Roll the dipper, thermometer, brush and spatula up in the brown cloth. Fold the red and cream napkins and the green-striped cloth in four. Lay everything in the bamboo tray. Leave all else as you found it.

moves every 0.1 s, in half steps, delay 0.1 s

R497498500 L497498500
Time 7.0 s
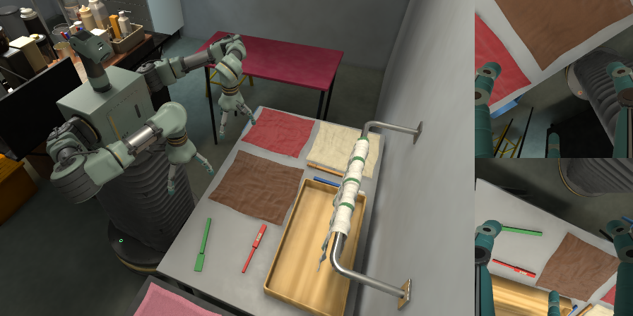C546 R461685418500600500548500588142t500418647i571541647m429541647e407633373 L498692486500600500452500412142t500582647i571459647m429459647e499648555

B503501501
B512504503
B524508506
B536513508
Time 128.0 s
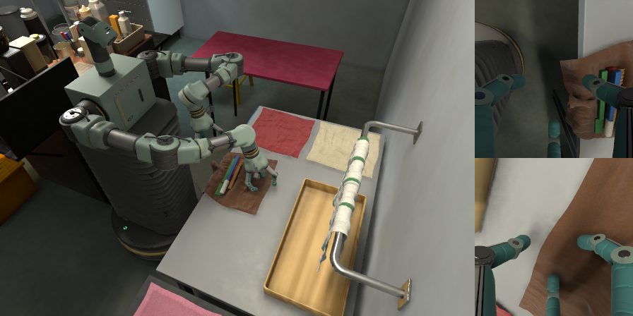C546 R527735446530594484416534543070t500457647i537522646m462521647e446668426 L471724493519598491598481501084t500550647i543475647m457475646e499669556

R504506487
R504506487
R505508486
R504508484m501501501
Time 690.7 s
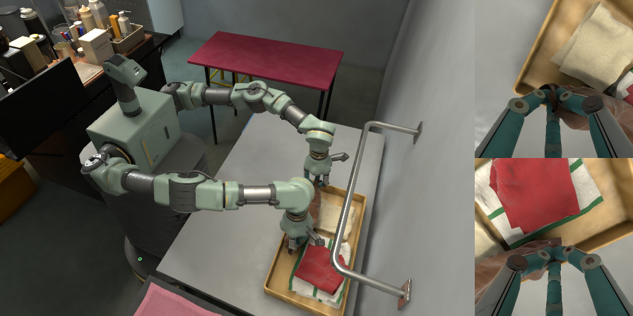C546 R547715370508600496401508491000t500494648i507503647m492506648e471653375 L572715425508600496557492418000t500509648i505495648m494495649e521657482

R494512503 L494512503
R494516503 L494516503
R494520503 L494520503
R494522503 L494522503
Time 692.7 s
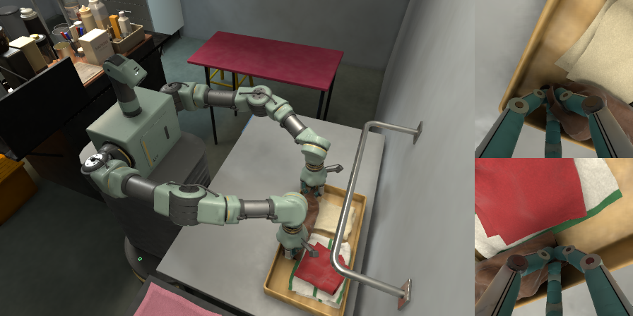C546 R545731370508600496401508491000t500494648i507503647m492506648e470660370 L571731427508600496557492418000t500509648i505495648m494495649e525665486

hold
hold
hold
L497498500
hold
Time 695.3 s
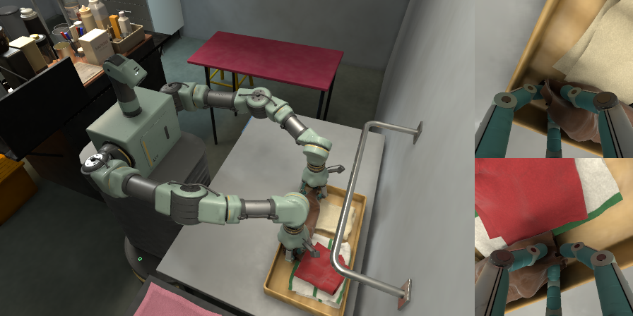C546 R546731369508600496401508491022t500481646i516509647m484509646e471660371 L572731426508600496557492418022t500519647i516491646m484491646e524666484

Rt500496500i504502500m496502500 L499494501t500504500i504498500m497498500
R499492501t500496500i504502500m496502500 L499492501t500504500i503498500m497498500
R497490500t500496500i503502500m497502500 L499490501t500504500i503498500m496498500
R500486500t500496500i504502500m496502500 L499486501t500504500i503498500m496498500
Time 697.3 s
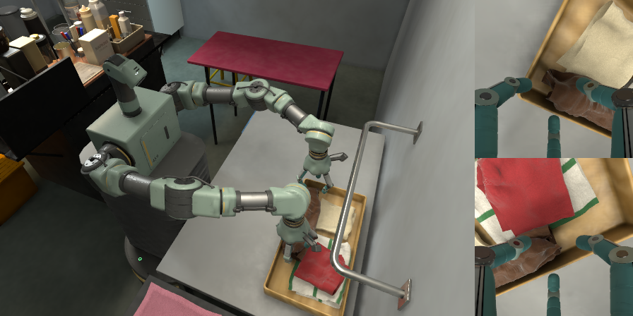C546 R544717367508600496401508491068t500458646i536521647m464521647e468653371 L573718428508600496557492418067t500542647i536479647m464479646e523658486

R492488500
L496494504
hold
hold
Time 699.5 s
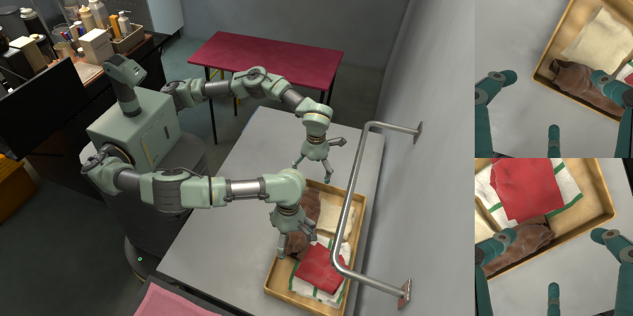C546 R539703368508600496401508491109t500437646i554531647m446531647e463643370 L569703432508600496557492418109t500562647i554469647m446469647e522648491

R482470508t500498500i501501500m499501500 L483472512t500502500i502499500m499499500
R480470506t500491500i508505500m492505500 L482472510t500509500i508495500m492495500
R479472505t500498500i502501500m498501500 L481472512t500502500i502499500m498499500
R478472506t500491500i509505500m491505500 L481472512t500510500i508495500m492495500
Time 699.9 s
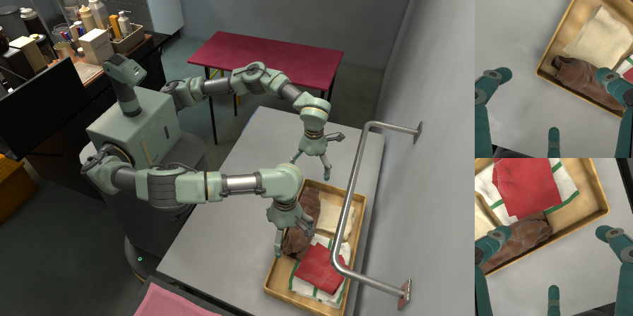C546 R537699368508600496401508491121t500431647i559534647m441534647e461639369 L567699433508600496557492418122t500569647i560466647m440466647e521645493

R478472506t500498500i502501499m498501499 L481472512t500502500i502499500m498499500
R479474508t500492500i507504499m493504499 L482474510t500508500i507496500m493496500
R482476508t500498500i502501500m498501500 L483476509t500502500i502499500m498499500
R486482506t500494500i505503500m495503500 L486482509t500506500i505497500m495497500
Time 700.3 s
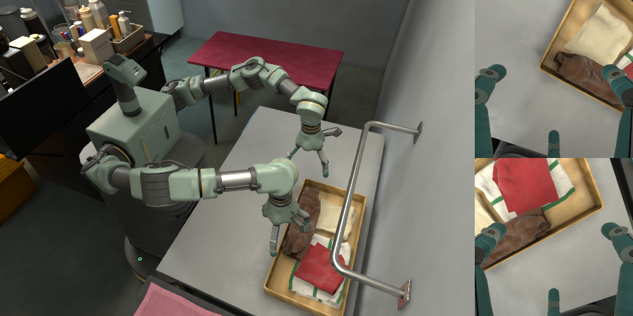C546 R534694369508600496401508491136t500424647i566538647m434538647e458635368 L564695435508600496557492418136t500576647i566462647m434462647e521642496

R487486505 L489486506
Ri502501500
L494494503
hold
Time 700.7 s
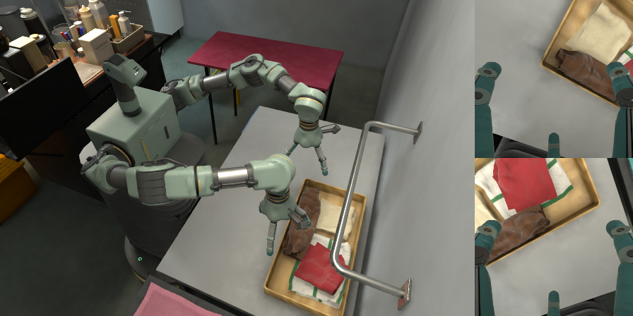C546 R532692370508600496401508491142t500418647i571541647m429541646e456633368 L563692436508600496557492418142t500582647i571459647m429459647e520640498

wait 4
R499498501
hold
hold
hold
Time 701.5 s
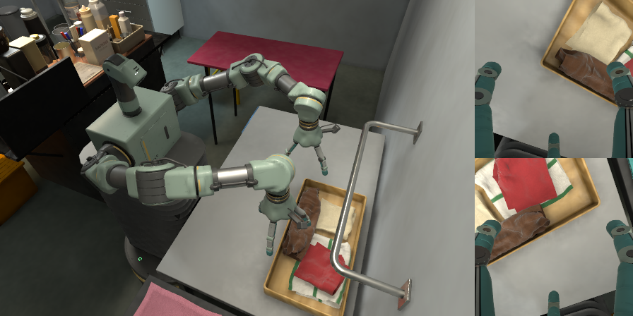C546 R532692370508600496401508491142t500418647i571541647m429541647e456633368 L563692436508600496557492418142t500582647i571459647m429459647e520640498

R489498503 L490496507
R478496506501500501500 L481496515
R461494510 L468494525501500501500
R448492514502500504500 L456492532502500504500
R433490519 L443492543
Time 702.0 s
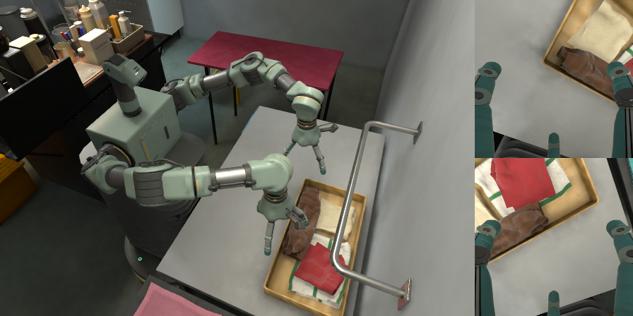C546 R530692370508600497401507491142t500418647i571541647m429541647e455632366 L561692437508600496557492418142t500582647i571459647m429459647e520639501

R421490522502500504500 L433492550502500504500
R411490524502500504500 L428490556502500504500
R410490525503500506500 L425490559503500506500
R407490525503500506500 L424490560503500506500
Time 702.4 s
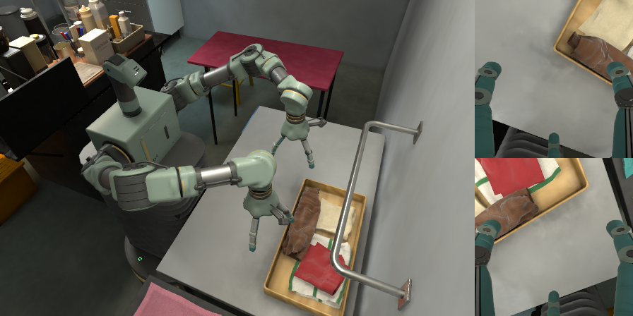C546 R519691373506600497401505491142t500418647i571541647m429541647e446628361 L552691444506600497557494418142t500582647i571459647m429459647e520637511

R409490524503500506500 L425490559503500506500
R409490524503500506500 L425490559503500506500
R411490524503500506500 L427490557503500506500
R419492522 L432492554503500506500
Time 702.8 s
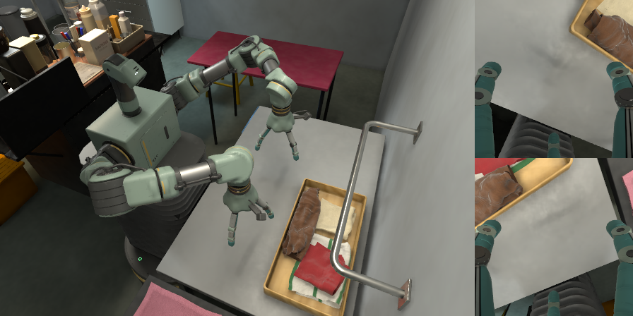C546 R505690377503600498400503491142t500418647i571541647m429541647e436625355 L540690454504600499558497418142t500582647i571459647m429459647e519635523

R428492520502500504500 L442492547
R444492516502500504500 L454492537502500504500
R458494512 L465494525
R475496506 L479496516
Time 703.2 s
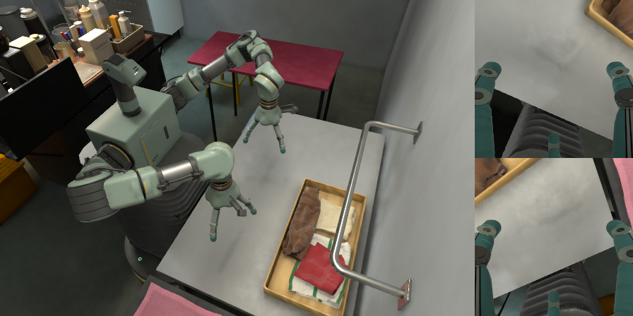C546 R493689380501600499400501491142t500418647i571541647m429541647e428623352 L530689461501600500558499418142t500582647i571459647m429459647e518634531

hold
hold
hold
hold
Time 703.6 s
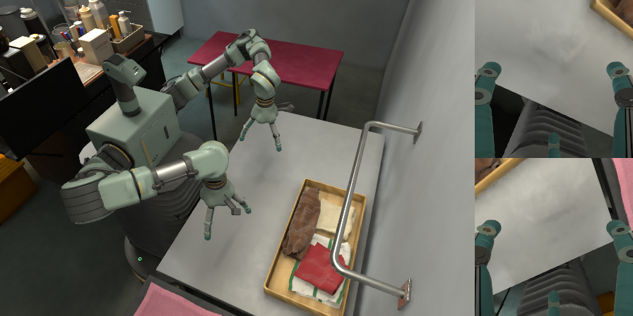C546 R490688381500600500400500491142t500418647i571541647m429541647e426623351 L527688463500600500558500418142t500582647i571459647m429459647e517634533

hold
hold
hold
hold
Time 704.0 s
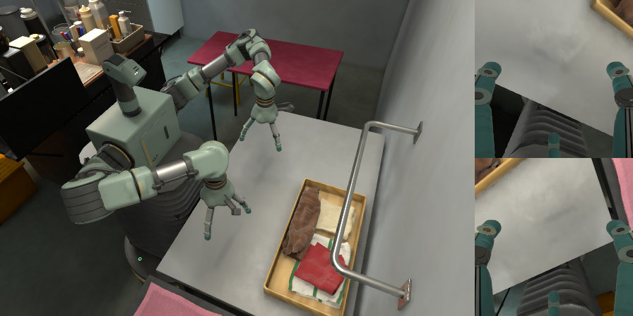C546 R490688381500600500400500491142t500418647i571541647m429541647e426623351 L527688463500600500558500418142t500582647i571459647m429459647e517634533

hold
hold
hold
hold
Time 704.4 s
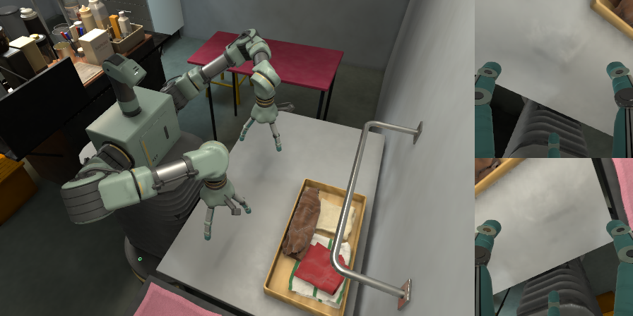C546 R490688381500600500400500491142t500418647i571541647m429541647e426623351 L528688463500600500558500418142t500582647i571459647m429459647e517634533

done
